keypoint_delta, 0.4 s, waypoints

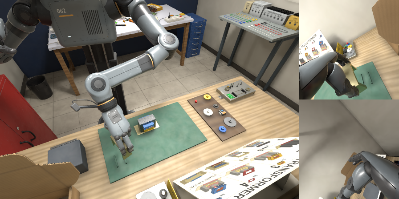R -437 225 371, 86 13 -50, -52 19 -83, 96, tips 17 -13 122, 29 106 123, 6 107 125, -18 107 121. L -126 513 295, -1 100 0, -63 -1 78, 75, tips 16 -2 124, 28 -94 125, 6 -94 124, -14 -42 56. Base. Camera 637, -2 71 70, 100 3 0

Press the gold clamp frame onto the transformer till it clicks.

R500500500 L524483534540501505458500496t502472498i499515501m500512499r500500500 B500500500
